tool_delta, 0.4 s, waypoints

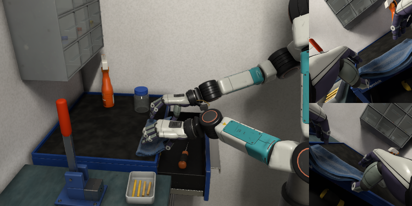R 10 571 988, -53 85 -9, -85 -52 9, 56, tips 15 10 122, 21 80 123, 4 83 123, -13 85 120, -28 87 105. L -10 572 833, -50 85 19, 85 52 -11, 56, tips 15 -10 122, 21 -80 123, 4 -83 123, -12 -84 120, -27 -88 105. Camera 765, -1 45 89, 100 2 0

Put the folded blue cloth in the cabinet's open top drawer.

R499500503510499502487t500506500i500492500m500492500r500493500l500495501 L500501503490500499487t500495500i500508500m500508500r500508500l500504501
